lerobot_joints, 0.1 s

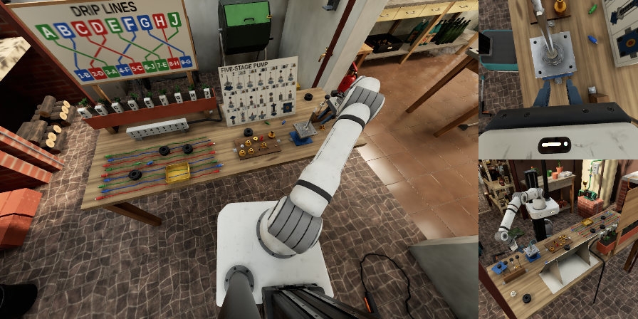R joints 38 68 47 19 85 41, 627 -355 133, -5 45 -89, 99 11 0, 32. Torso joints 532. Base. Camera -9 146 788, 52 -3 -85, -5 -100 0
{"j1.pos": 38.3, "j2.pos": 68.2, "j3.pos": 47.1, "j4.pos": 19.0, "j5.pos": 84.7, "j6.pos": 40.5, "grip.pos": 29, "t1.pos": 532.2, "forward.pos": 0.0, "left.pos": 0.0, "turn_left.pos": 0.0}

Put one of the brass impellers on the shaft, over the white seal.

{"j1.pos": 38.7, "j2.pos": 69.5, "j3.pos": 46.7, "j4.pos": 21.8, "j5.pos": 81.1, "j6.pos": 47.6, "grip.pos": 29, "t1.pos": 532.2, "forward.pos": 0.0, "left.pos": 0.0, "turn_left.pos": 0.0}
